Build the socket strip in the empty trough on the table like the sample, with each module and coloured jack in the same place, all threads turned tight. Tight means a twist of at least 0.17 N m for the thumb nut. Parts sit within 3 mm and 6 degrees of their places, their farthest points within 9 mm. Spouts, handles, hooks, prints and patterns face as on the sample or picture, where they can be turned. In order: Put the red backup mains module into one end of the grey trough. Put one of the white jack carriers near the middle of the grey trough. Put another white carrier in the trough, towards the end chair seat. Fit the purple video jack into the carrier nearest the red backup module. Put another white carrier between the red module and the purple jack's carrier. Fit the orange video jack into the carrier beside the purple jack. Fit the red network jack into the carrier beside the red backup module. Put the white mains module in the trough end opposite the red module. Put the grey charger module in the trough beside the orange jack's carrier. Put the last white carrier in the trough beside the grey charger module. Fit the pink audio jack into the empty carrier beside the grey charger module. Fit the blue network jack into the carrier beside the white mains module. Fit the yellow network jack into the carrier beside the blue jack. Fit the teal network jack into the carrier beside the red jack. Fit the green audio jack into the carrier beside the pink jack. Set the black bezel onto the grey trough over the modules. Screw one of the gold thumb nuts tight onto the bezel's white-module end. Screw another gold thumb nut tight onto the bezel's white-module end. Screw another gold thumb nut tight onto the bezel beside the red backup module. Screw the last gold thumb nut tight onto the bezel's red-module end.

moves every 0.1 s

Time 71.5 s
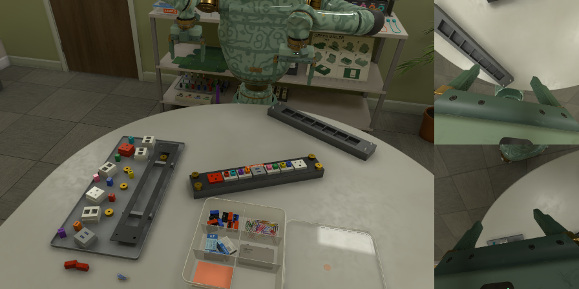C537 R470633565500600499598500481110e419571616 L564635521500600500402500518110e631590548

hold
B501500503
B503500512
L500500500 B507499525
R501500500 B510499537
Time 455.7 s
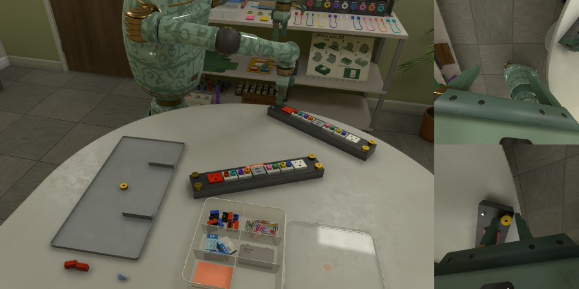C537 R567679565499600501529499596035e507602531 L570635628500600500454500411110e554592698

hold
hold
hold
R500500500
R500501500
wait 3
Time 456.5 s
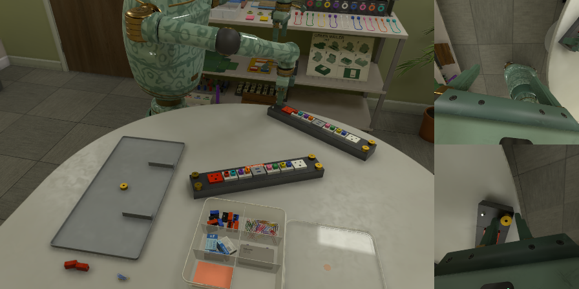C537 R567680565499600501530499595035e507602531 L570635628500600500454500411110e554592698

R499499500500513500480
R499500499499529500500
R499500499499542500500
R499500500499551500500e499507498
R499500500500555501500
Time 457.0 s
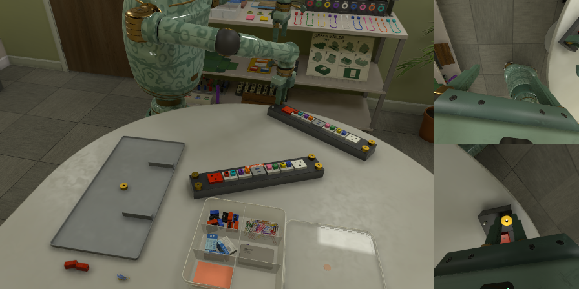C537 R567680565500600501577500564022e507604530 L570635628500600500454500411110e554592698

R499500500500556501492
R499500500499556500500
R499500500499556501500
R499500500500556501500
R499500500500556501500
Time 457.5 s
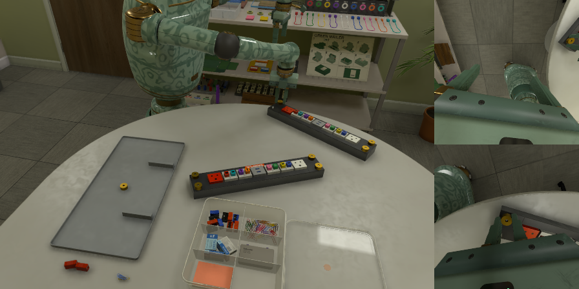C537 R567680565500600501594501466022e506606530 L570635628500600500454500411110e554592698

R498500500499555501500
R498500500499555501500
R498500500499556501500
R498500500500556500500
R498500500500556500500
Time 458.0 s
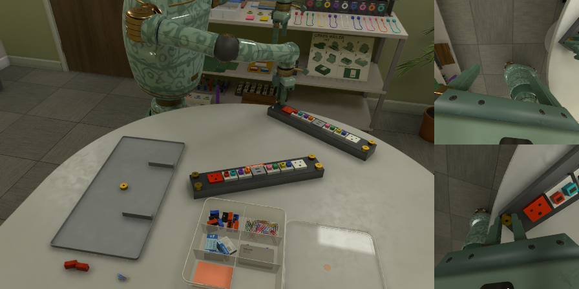C537 R567680564500600501519501402022e506608529 L570635628500600500454500411110e554592698

R498500500500556501500
R498500500500555501500
R498500500500556501500e498509500
R498500501500556501500
R498500501500555501500
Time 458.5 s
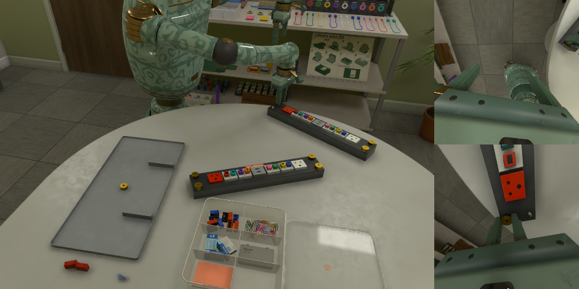C537 R567680564500600501425501434022e505611529 L570635628500600500454500411110e554591698

R498499501500556501500
R498499501500556502500
R498499501500556502500
R498499501500556501500
R498499501500555501500
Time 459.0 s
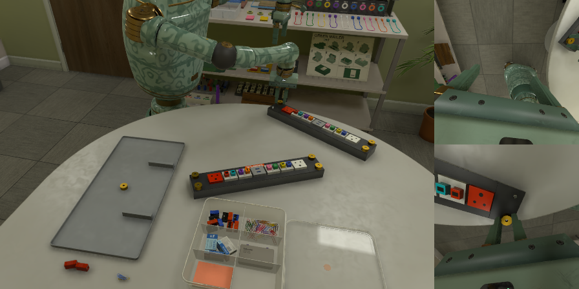C537 R567680564500600501405500531022e504615529 L570635628500600500454500411110e554591698

R498499501500554501500
R498499501500548501500
R498499501500538501500
R498499501500522501500
hold
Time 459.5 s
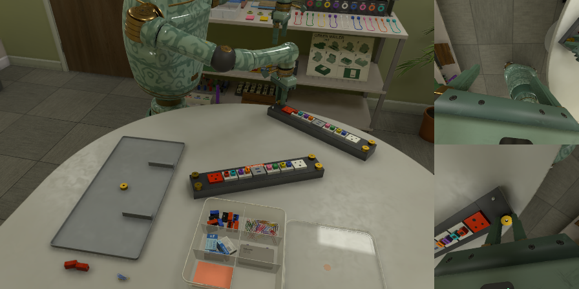C537 R567680564500600501453499588022e503617530 L570635628500600500454500411110e554591698

hold
hold
R499499500500486500513
R499499500501470500500
R500499500501456500500
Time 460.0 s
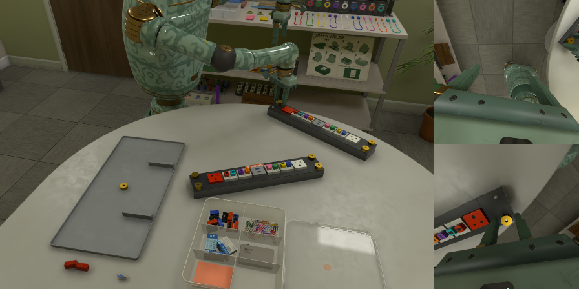C537 R567680564500600501437499578035e504617529 L570635628500600500454500411110e554591698

R500500500500448500500
R500499501500444500500e502496501
R500499500500445500500
R499500500501444500500
R499499500501444499500
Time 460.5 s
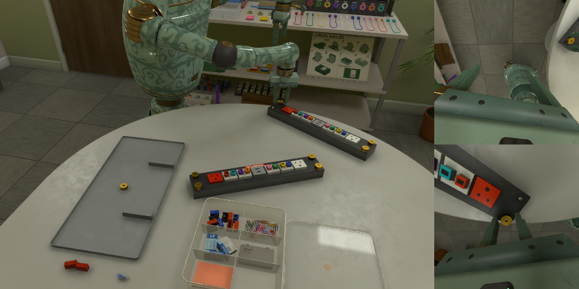C537 R567680564499600501401499488035e505614530 L570635628500600500454500411110e554592698

R499499500500444499500
R500500500500444499500
R500499500501444500500
R499499500501444500500
R499500500501444499500
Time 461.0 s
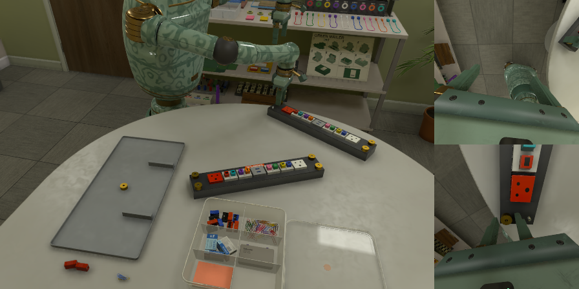C537 R567680564499600501451501413035e505610529 L570635628500600500454500411110e554592698

R500500500500445499500
R500499500500444499500
R500499500500444500500
R500499500501444500500
R499500500501444500500
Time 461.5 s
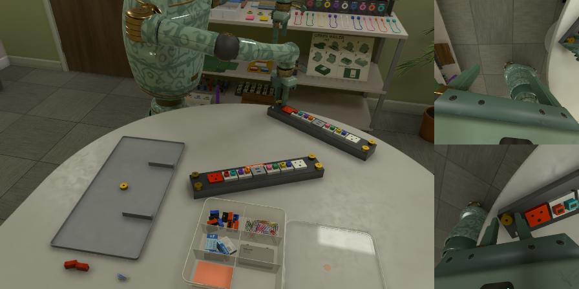C537 R567680564499600501559501420035e506607530 L570635628500600500454500411110e554592698

R499500500501444500500
R500499500501444499500
R500499500500444499500
R499500500500444500500
R499500500501444500500
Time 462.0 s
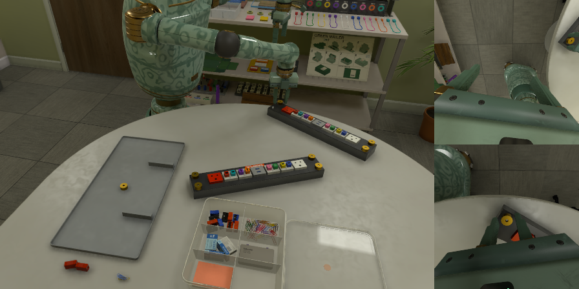C537 R567680564499600501599500511035e507604530 L570635628500600500454500411110e554592698

R500499500501444500500
R500499500500444499500
R499499500500445499500
R499500500501452500500
R499500500501462500500
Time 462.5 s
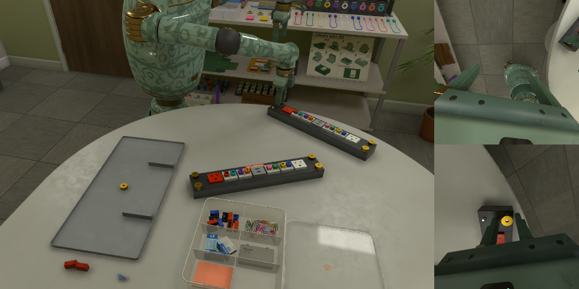C537 R567680564500600501545499589035e507603531 L570635628500600500454500411110e554592698

R500499500500478500500
R500499500
hold
hold
R500499500500514500480e499504499
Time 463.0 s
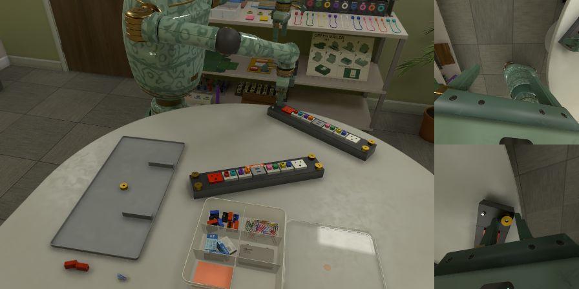C537 R567680564499600501527499596035e507602531 L570635628500600500454500411110e554592698

R500499500500529500500
R499499500499543500500
R499500500499551500500
R499500500500555501500
R499500500500556501492
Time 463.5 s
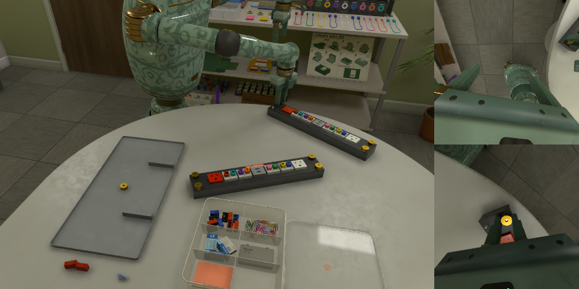C537 R567680564500600501587500549023e507604531 L570635628500600500454500411110e554592698

R499500500499556501500
R499500500499556501500
R499499500499556500500
R499499500499556500500
R499499500500556501500
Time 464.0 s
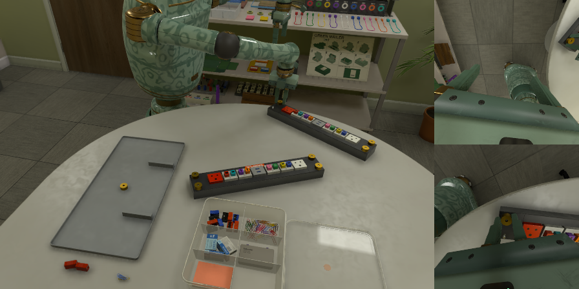C537 R567680564500600501586501449023e506606530 L570635628500600500454500411110e554592698

R499499500500556501500e498508499
R499499500500557501500
R499499500499556500500
R499499500499556500500
R499499500500556501500
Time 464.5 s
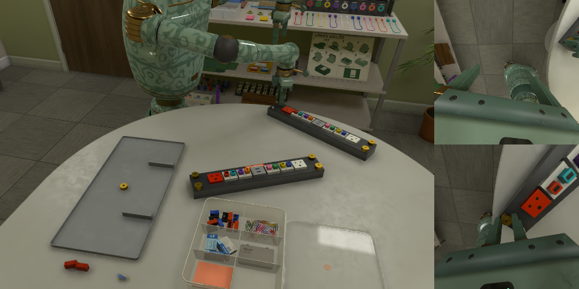C537 R567680564500600501500501400023e506609529 L570635628500600500454500411110e554591698

R499499500500556501500
R499499500499556501500
R499499500499556500500
R499499500499554500500
R499499500500540501500
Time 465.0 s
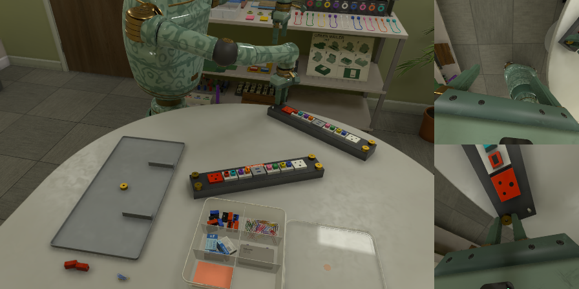C537 R567680564500600501414501449023e505612529 L570635628500600500454500411110e554591698

R499499500500527501500
R499499500500520500500
R499499500499518500500
R499499500499518500500
R499499500500521501500
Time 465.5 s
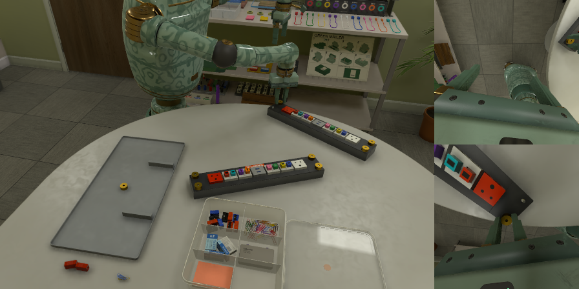C537 R567680564500600501401500489022e505613529 L570635628500600500454500411110e554591698

R499499500500534501500
R499499500500548501500
R499499500500555501500
R499499500500554501500e498510501
R498499500499548501500
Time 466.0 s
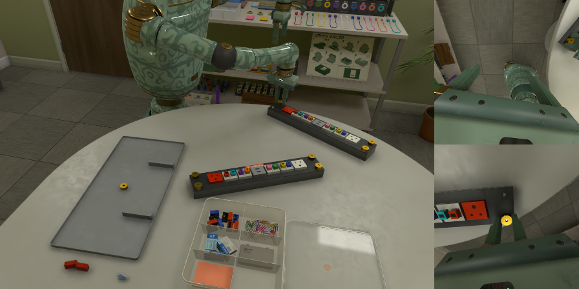C537 R567680564500600501425499566022e504616530 L570635628500600500454500411110e554592698

R498499500500538501500
R499499500500522500500
hold
hold
hold
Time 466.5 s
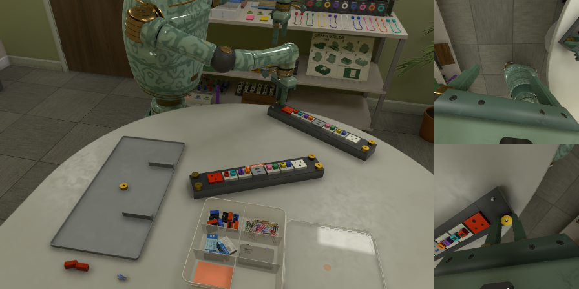C537 R567680564500600501454499589022e503618530 L570635628500600500454500411110e554592698

R498499500500486500513
R498499500500471500500
R499499500500457500500
R500499500500448500500
R500499500501444500500
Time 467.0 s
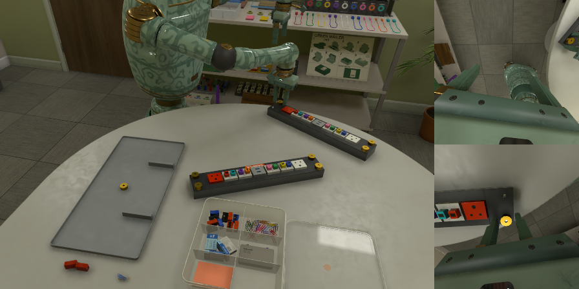C537 R567680564499600501412499548035e504615529 L570635628500600500454500411110e554592698

R500499500501445500500
R499500500501444499500
R499499500500444499500
R499500500500444499500
R500499501501444500500
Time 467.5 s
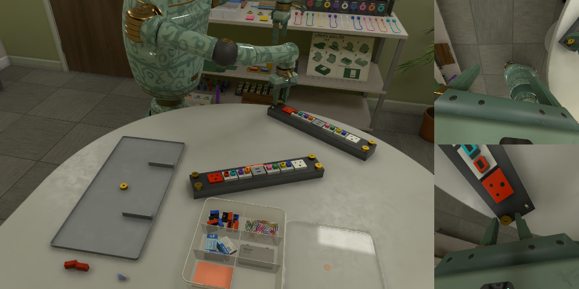C537 R567680564500600501414500449035e505611529 L570635628500600500454500411110e554592698

R500499500501444500500
R500500500500444499500
R500500500500445499500
R500499500501445500500
R499499500501444500500
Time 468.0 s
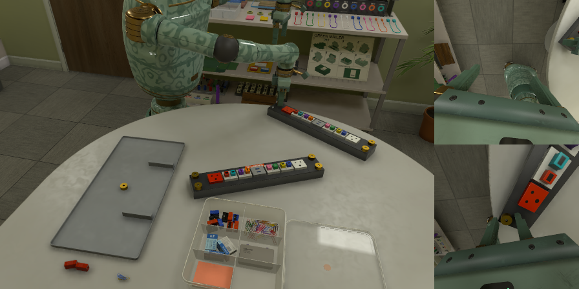C537 R567680564499600501500501400035e506608530 L570635628500600500454500411110e554592698

R500499500501443499500e500498500
R499500500500444499500
R499500500500445500500
R500499500501444500500
R500499500501444500500
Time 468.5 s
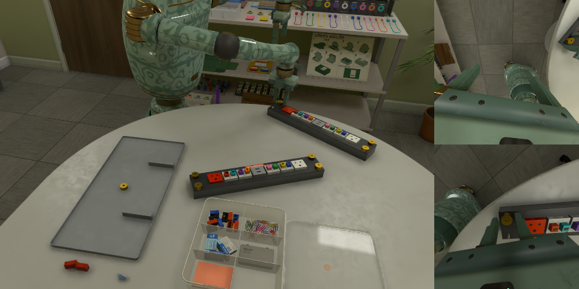C537 R567680564499600501587501450035e506606530 L570635628500600500454500411110e554591698

R500499500501444499500
R500500501501444499500
R499500500500444500500
R499500500500444500500
R500499500501444499500
